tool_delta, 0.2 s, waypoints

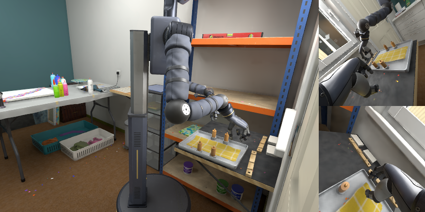R 415 407 813, 3 100 1, 98 -3 -20, 31, tips 15 24 124, 24 70 125, 6 70 125, -10 41 65, -21 40 59. L 365 392 1045, 4 90 -43, -8 44 90, 21, tips 15 -22 124, 15 -72 125, 7 -43 74, -10 -40 66, -21 -39 60. Base. Camera 482, 1 29 96, 100 -4 0

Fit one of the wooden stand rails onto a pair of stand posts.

R454524509499499519501t500499500i500500500m500500500r500500501l500499501 L500500500500500501499t500500500i500500500m500500500r500499500l500500500 B500500501
